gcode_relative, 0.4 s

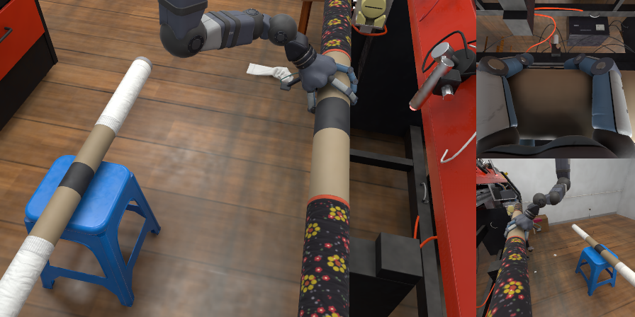R 343 126 940, 71 0 -71, 50 71 50, 78, tips 0 -56 146, 36 -8 142, -9 38 142, -39 8 143. Base. Camera 208 -742 1658, -9 65 -76, 98 20 5

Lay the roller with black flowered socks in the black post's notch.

G91 G1 X0.5 Y0.3 Z-0.8 A-1.2 B0.3 C0.0 S63.3
M100 (index) 0.6 2.4 0.5
M100 (middle) 1.2 -0.1 0.6
M100 (ring) 0.2 -3.8 -0.3
